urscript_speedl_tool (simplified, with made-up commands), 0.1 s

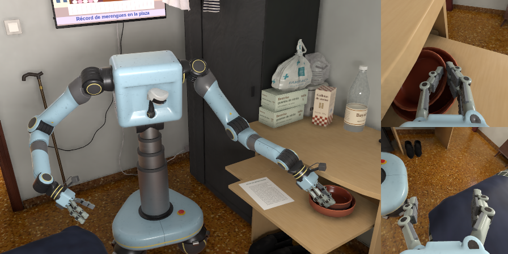R -450 905 1214, 79 59 -13, 3 -25 -97, 104. L 515 825 1138, 68 63 -38, -58 14 -80, 6. Camera 876, -1 40 92, 100 3 0

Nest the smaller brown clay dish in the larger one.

right: speedl(in_tool([0.000, 0.000, 0.000, 0.00, 0.00, 0.00]), a=5)
right: rq_move(0)
left: speedl(in_tool([-0.022, -0.002, 0.017, -0.04, 0.00, -0.05]), a=5)
left: rq_move(215)
